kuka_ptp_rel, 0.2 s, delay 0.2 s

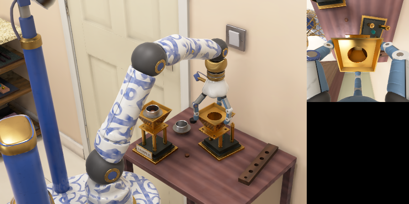R joints -6 24 18 90 -8 67 38, 507 159 204, -1 -1 -100, 98 -21 -1, 102, tips 0 -66 146, 50 29 146, -46 27 147. Torso joints 498. Camera -175 -1080 1171, 29 79 -54, 92 -38 -5

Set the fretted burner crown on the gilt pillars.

PTP_REL {A1 -2.78, A2 4.76, A3 -0.77, A4 -7.20, A5 -0.77, A6 2.51, A7 3.42}
GRIP(87.0)
